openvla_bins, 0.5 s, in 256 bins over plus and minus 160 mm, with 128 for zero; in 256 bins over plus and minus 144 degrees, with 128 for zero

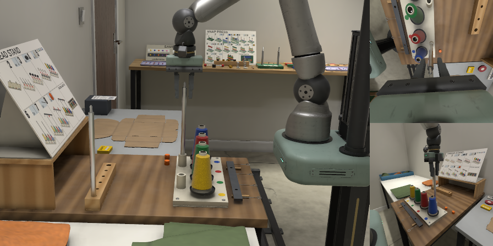R -4 -90 1436, -2 96 26, -100 -1 -2, 30. Camera 1353, 2 -96 -27

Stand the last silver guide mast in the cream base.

119 63 93 128 128 128 70
